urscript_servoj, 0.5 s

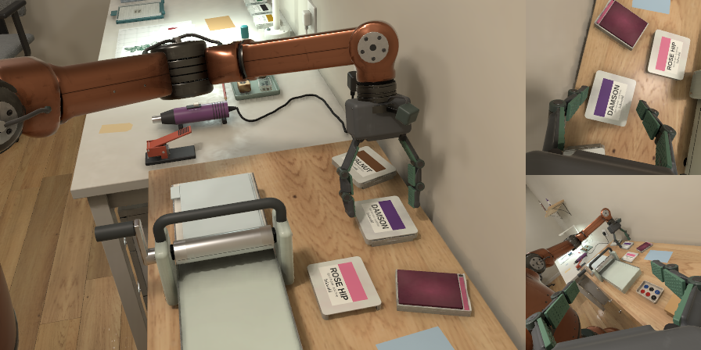R joints 58 33 -20 95 -69 78 -34, 512 49 299, -21 92 -34, 97 15 -19, 138. L joints 1 75 21 71 -91 92 -69, 469 661 48, 22 -24 -95, -73 -69 0, 100. Torso joints 303. Camera 744 -18 627, -50 64 -58, 82 57 -7
servoj([1.0038, 0.5841, -0.3516, 1.6618, -1.2007, 1.3575, -0.5848]) # right
rq_move(0) # right
servoj([0.0179, 1.3107, 0.3747, 1.2314, -1.5950, 1.6108, -1.2071]) # left
rq_move(70) # left
set_torso([0.303])

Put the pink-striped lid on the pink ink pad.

servoj([0.0345, 1.3016, 0.3475, 1.5612, -1.5984, 1.5993, -0.8573]) # left
rq_move(64) # left
